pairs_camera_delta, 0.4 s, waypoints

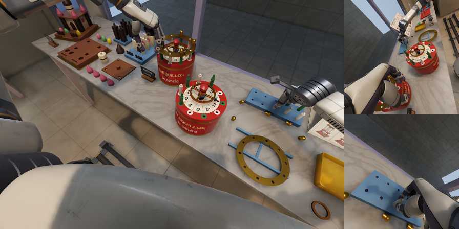R 488 -49 620, 4 50 87, 64 -68 36, 1, tips 15 35 124, 16 59 126, 7 44 71, -10 41 63, -21 39 57. L -81 -241 485, -1 54 84, -100 0 -1, 33, tips 15 -22 125, 24 -71 126, 6 -71 125, -10 -40 66, -21 -39 60. Camera 550, 0 -54 -84

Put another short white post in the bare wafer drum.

R: position x=+0 y=-7 z=-10 rotation rx=+0.0 ry=-0.1 rz=-0.1 grip=-1 thumb thumb_x=+2 thumb_y=+13 thumb_z=-4 index index_x=+2 index_y=-12 index_z=-4 middle middle_x=+0 middle_y=+0 middle_z=-5 ring ring_x=+0 ring_y=+0 ring_z=-4 little little_x=+1 little_y=+1 little_z=-2 | L: position x=+0 y=+0 z=+0 grip=-1 thumb thumb_x=+0 thumb_y=+0 thumb_z=+0 index index_x=+0 index_y=+0 index_z=+0 middle middle_x=+0 middle_y=+0 middle_z=+0 ring ring_x=+0 ring_y=+0 ring_z=+0 little little_x=+0 little_y=+0 little_z=+0
